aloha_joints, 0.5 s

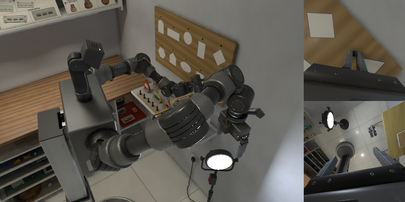R joints -32 147 42 90 -84 45 128, 496 -383 521, 0 0 -100, 0 -100 0, 110. L joints 85 23 -122 81 51 -51 16, 787 146 393, 98 -12 18, 10 -51 -86, 13. Torso joints 886. Base. Camera 31 -828 1209, 27 72 -63, 93 -37 -3
[1.476, 0.406, -2.125, 1.415, 0.887, -0.889, 0.285, 0.12, -0.551, 2.558, 0.729, 1.569, -1.460, 0.792, 2.241, 1.00, 0.886, 0.000, 0.000, 0.000]

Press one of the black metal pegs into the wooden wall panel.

[1.467, 0.403, -2.108, 1.381, 0.858, -0.869, 0.308, 0.00, -0.559, 2.568, 0.725, 1.553, -1.460, 0.797, 2.231, 1.00, 0.885, 0.000, 0.000, 0.000]
